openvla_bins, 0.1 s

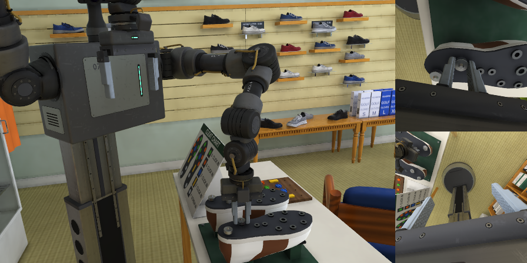R -142 -95 661, 5 96 28, -65 24 -72, 110. L 126 251 860, 5 96 28, 100 -5 0, 23. Base. Camera 1442, -5 -96 -28

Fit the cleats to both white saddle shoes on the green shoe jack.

128 128 128 128 128 128 255 127 128 128 130 166 139 1 128 128 128
